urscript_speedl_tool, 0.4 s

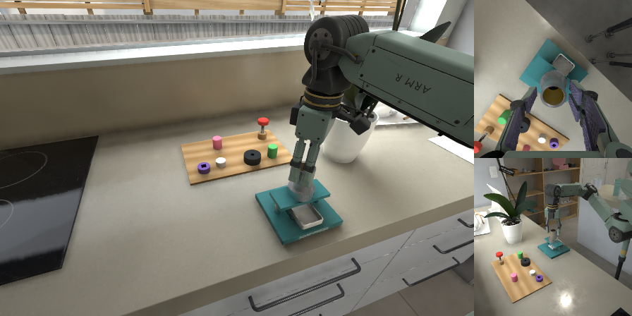R 148 313 377, 0 100 0, -53 0 -85, 57. Base. Head 16 37. Camera 454, 0 61 80, 100 0 0

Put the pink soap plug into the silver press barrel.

speedl(in_tool([-0.021, -0.008, -0.110, 0.26, -0.07, -0.16]), a=5)
rq_move(143)
set_base([0.000, 0.000, 0.000])
set_head([0.00, 0.00])
